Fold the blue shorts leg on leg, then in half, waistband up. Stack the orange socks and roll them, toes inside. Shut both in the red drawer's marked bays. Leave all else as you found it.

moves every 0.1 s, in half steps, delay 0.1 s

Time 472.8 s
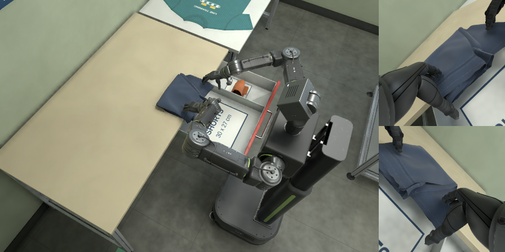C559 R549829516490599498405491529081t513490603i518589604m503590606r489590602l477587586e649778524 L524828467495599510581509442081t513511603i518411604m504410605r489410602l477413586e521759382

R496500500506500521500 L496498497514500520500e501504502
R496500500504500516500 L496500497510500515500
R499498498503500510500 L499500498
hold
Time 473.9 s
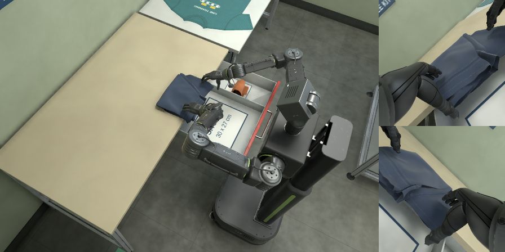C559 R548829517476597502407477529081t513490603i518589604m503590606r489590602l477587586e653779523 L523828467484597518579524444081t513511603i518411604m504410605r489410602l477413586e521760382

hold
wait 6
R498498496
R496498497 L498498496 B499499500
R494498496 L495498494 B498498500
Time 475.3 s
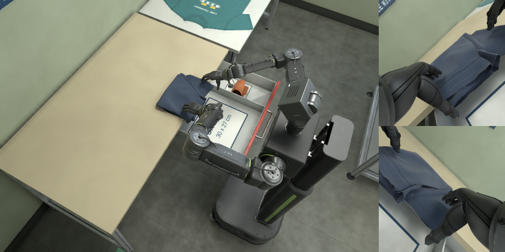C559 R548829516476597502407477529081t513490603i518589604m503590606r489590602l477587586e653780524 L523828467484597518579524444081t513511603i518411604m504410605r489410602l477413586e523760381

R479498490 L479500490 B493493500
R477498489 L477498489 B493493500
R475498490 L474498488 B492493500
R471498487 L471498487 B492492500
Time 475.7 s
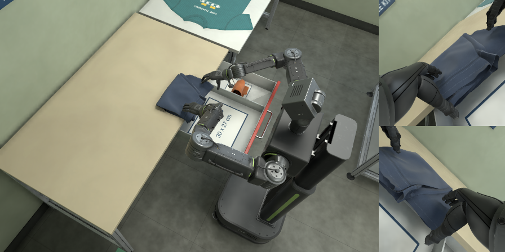C559 R548829516476597502407477529081t513490603i518589604m503590606r489590602l477587586e653781526 L523828467484597518579523444081t513511603i518411604m504410605r489410602l477413586e526760380

R470498486 L470498486e496494482 B491491500
R469498487 L469498487 B490490500
R469498487 L469498487 B489490499
R466496486 L466498486 B489489499
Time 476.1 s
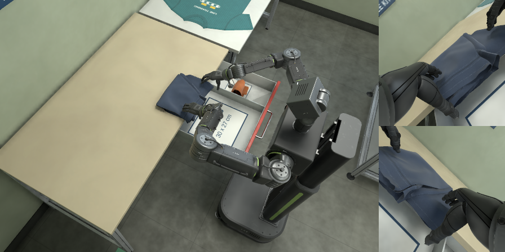C559 R548829516476597502407477529081t513490603i518589604m503590606r489590602l477587586e653783527 L523828467484597518579523444081t513511603i518411604m504410605r489410602l477413586e530760378

R463498485 L465498484 B489489500
R461498484 L462500483 B489489500
R461498484e458506496 L461500484 B488489500
R462498483e455502496 L461498484 B488488500
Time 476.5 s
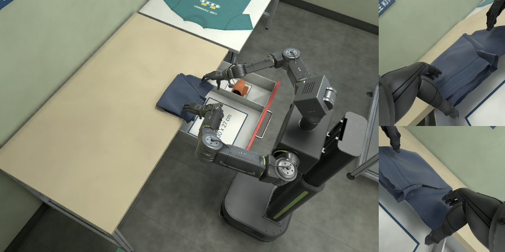C559 R548829516476597502407477529081t513490603i518589604m503590606r489590602l477587586e653785529 L523828467484597518579523444081t513511603i518411604m504410605r489410602l477413586e535760377

R462498483 L462498483 B488488500
R461498484 L461498484501498502500 B488488500
R461498484 L461498484e497498486 B488488500
R461498484 L461498484e498496487 B488488500
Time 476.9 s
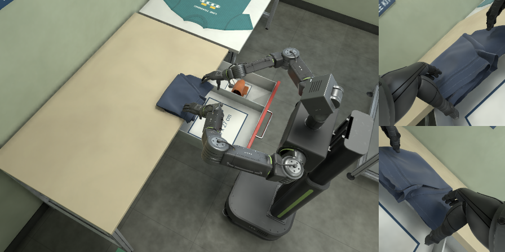C559 R548829516476597502407477529081t513490603i518589604m503590606r489590602l477587586e653786530 L523828467484597518579523444081t513511603i518411604m504410605r489410602l477413586e542760376

R461498484 L462498483 B488489500
R462498483501498502500 L462498483 B488489500
R462496483 L462498483 B489489499
R463496485 L463498485 B489489499
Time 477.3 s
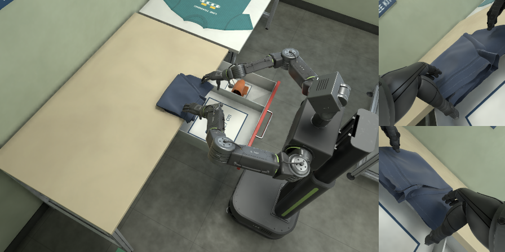C559 R548829516476597502407477529081t513490603i518589604m503590606r489590602l477587586e652787531 L523828466483597518580524444081t513511603i518411604m504410605r489410602l477413586e548760376

R464498487500500500500 L464498487 B489490500
R467498488 L467498488 B490490500
R470498484 L469498487 B491491500
R470498486 L471500488 B491491500
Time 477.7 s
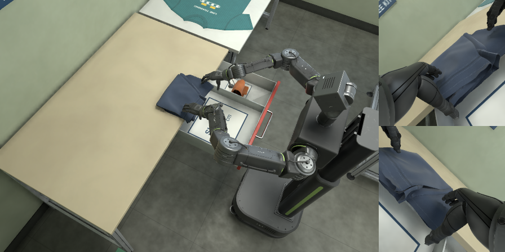C559 R548829516476597502407477529081t513490603i518589604m503590606r489590602l477587586e652787531 L523828466483597518579524444081t513511603i518411604m504410605r489410602l477413586e554760376

R472498489 L473500487 B491492500
R477498489 L476498488 B492492500
R479498488 L477498489 B493493500
R479498490 L479498490 B494494500
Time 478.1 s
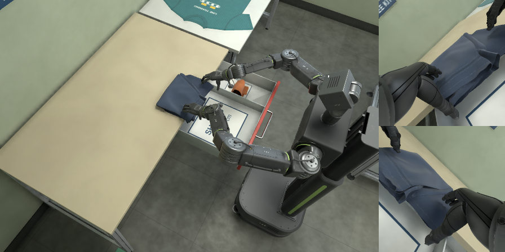C559 R548829516476597502407477529081t513490603i518589604m503590606r489590602l477587586e653788530 L523828466483597518579524444081t513511603i518411604m504410605r489410602l477413586e559761376

R482498491 L482500491 B495495500
R485498492 L485498492e501496502 B496496500
R488498495 L490498494 B496497500
R491498496 L493498495 B497497500
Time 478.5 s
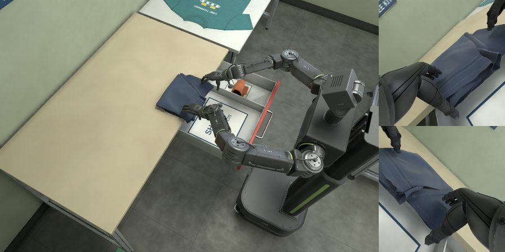C559 R548829515476597502407477529081t513490603i518589604m503590606r489590602l477587586e652788530 L522828466483597518579524444081t513511603i518411604m504410605r489410602l477413586e562761376

R496498496 L496498496
B499499500
hold
hold
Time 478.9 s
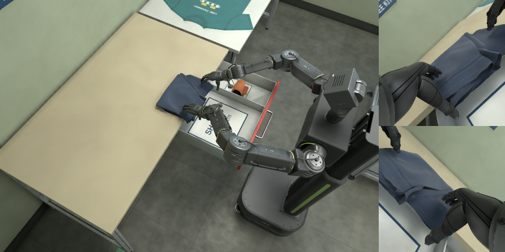C559 R547829515476597502407477529081t513490603i518589604m503590606r489590602l477587586e652788529 L522828466483597518579524444081t513511603i518411604m504410605r489410602l477413586e563761376

hold
hold
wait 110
R502500499501500502500 L502500499501500502500
R502500499503500505500 L504502498503500505500
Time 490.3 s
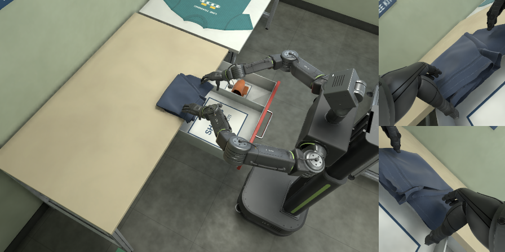C559 R547829515476597502407477529081t513490603i518589604m503590606r489590602l477587586e652788529 L522828466483597518579524444081t513511603i518411604m504410605r489410602l477413586e563761376

R504504498503500510500 L504506500506500508500
R503506496505500515500 L505508502508500512500
R504512496505500520500 L505512502513500516500
R504514496507500523500 L505514502514500520500
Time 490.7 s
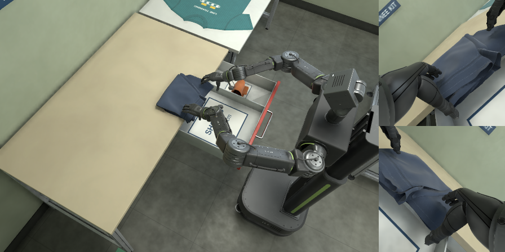C559 R547830515470595504409470528081t513490603i518589604m503590606r489590602l477587586e654790530 L523829466478595521578530445081t513511603i518411604m504410605r489410602l477413586e563763375

R504516496506500526500 L505514502515500521500
R504514496507500528500 L507516501516500523500
R505516497509500527500 L505514502516500523500
R504516496509500527500 L504516500516500523500e501548497
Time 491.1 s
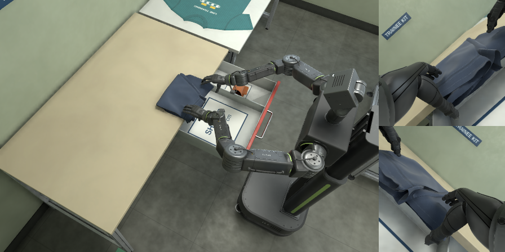C559 R547832515456589508415455527081t513490603i518589604m503590606r489590602l477587586e658796529 L523831467466589530573545449081t513511603i518411604m504410605r489410602l477413586e562771373

R503518496509500527500 L503516501516502523500
R499520498507500528500 L503518501516502523500
R497520499507500528500 L500520500518500522500
R496520502507500528500 L498520501518500522500
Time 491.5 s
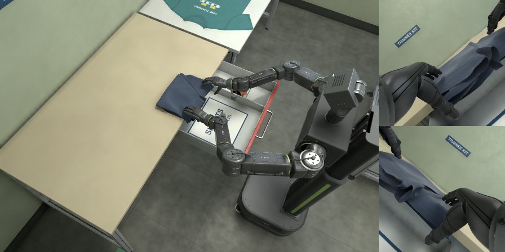C559 R547835515442581512423441524081t513490603i518589604m503590606r489590602l477587586e662805527 L523834468455581538566559453081t513511603i518411604m504410605r489410602l477413586e562779372

R495518503509500527500 L495518503516500523500
R492516502509500527500e507554465 L493516504516500523500
R487512505507500523500 L489512505514500520500
R483510506505500520500 L486510507513500516500
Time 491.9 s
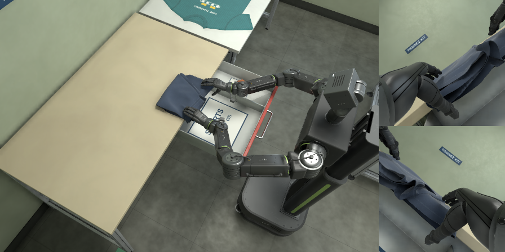C559 R545838515430570516433429520081t513490603i518589604m503590606r489590602l477587586e664814522 L521837469444570545557572460081t513511603i518411604m504410605r489410602l477413586e564787372

R481508507505500515500 L482508509508500512500e506520521
R482508509504500512500 L482506509507500510500e505516524
R486504507 L486504507
R491502504503502505500 L491502504503500505500
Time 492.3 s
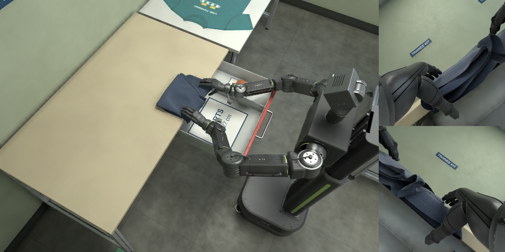C559 R541840517424563517440422518081t513490603i518589604m503590606r489590602l477587586e663820517 L518838471440563549551578463081t513511603i518411604m504410605r489410602l477413586e565792375

R496498502502502504500
hold
hold
L500498500
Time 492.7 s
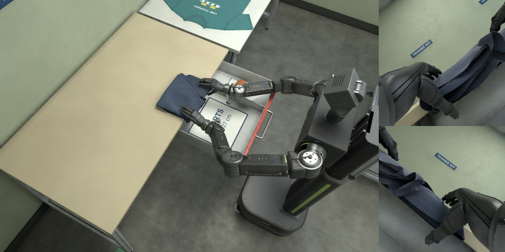C559 R541840518423562518441421518081t513490603i518589604m503590606r489590602l477587586e662822515 L517839471439562549550579464081t513511603i518411604m504410605r489410602l477413586e565793376

hold
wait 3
R502496499 L504496498
hold
L502496499
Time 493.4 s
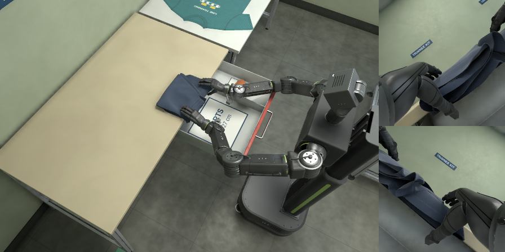C559 R541840518423562518441421518081t513490603i518589604m503590606r489590602l477587586e662822515 L517839471439562549550579464081t513511603i518411604m504410605r489410602l477413586e565793376

hold
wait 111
Re495494503
R501498497e490478516
Re486458530
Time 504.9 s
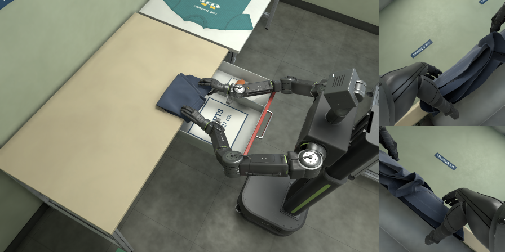C559 R541840518423562518441421518081t513490603i518589604m503590606r489590602l477587586e662822515 L517838471439562549550579464081t513511603i518411604m504410605r489410602l477413586e565792376

Re480444537
Re476438537
Re474436533
Re471434528
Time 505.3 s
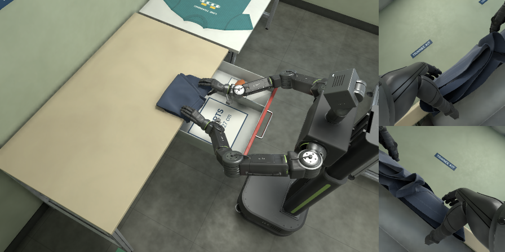C559 R540840517423561519441421518081t513490603i518589604m503590606r489590602l477587586e659814521 L517838471439562549550579464081t513511603i518411604m504410605r489410602l477413586e565792376

Re469434522 L502498499
Re466432517
Re470442511
hold
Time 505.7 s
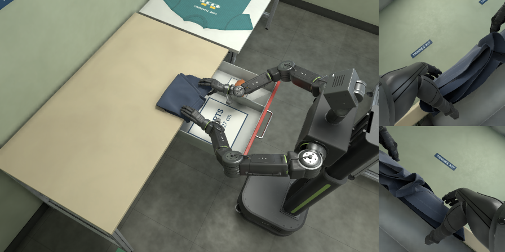C559 R540840517423561518442421518081t513490603i518589604m503590606r489590602l477587586e654802525 L517838471439562549550579464081t513511603i518411604m504410605r489410602l477413586e565793376

hold
R502498499
hold
hold
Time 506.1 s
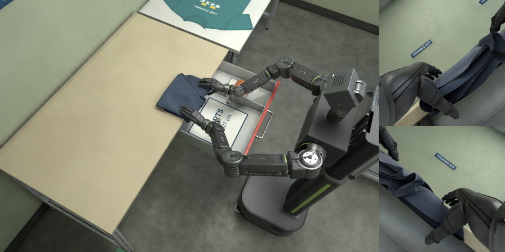C559 R540840518423562518441421518081t513490603i518589604m503590606r489590602l477587586e652798526 L517838471439562549550579464081t513511603i518411604m504410605r489410602l477413586e565793376

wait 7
R511498495 L513498494
R523498488 L523498488
R536496482 L535498480
R545496478e525494514 L544498476e498500479
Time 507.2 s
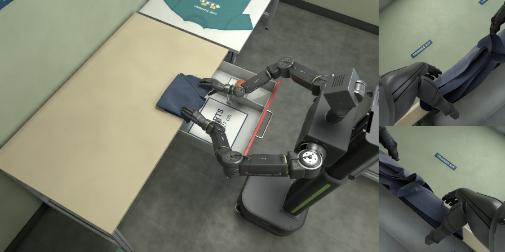C559 R542840517423562518441421518081t513490603i518589604m503590606r489590602l477587586e653798527 L518838471439562549550579464081t513511603i518411604m504410605r489410602l477413586e565793375

R547496474e525494514 L548500476e498498479
R548496476e527494513 L548500476e498500479
R545498478 L543500478e500502482
R536498482 L536498482e501502484
